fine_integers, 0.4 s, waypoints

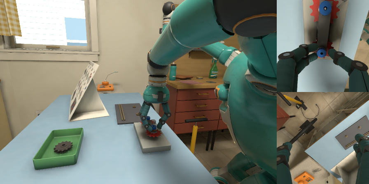R 478 -167 341, 0 0 -100, 0 100 0, 126, tips 0 -75 146, 12 74 147, -12 74 147. L 385 287 75, 1 0 -100, -79 -61 -1, 20, tips 0 19 146, 12 -18 146, -12 -18 147. Base. Camera 253 725 318, 40 -88 -26, -91 -42 3
47818,-16688,34112,-6,31385,24,12610,0,-7489,14558,1151,7363,14674,-1152,7363,14674,38465,28683,7528,-28110,13865,-75,2017,0,1938,14572,1152,-1776,14614,-1152,-1801,14661,0,0,0

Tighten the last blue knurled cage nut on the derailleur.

47828,-16682,34107,-6,31386,24,12610,0,-7487,14560,1151,7360,14675,-1152,7360,14675,38703,28655,7499,-31424,-675,-197,2075,0,1911,14567,1152,-1845,14663,-1152,-1816,14656,-14,-5,1
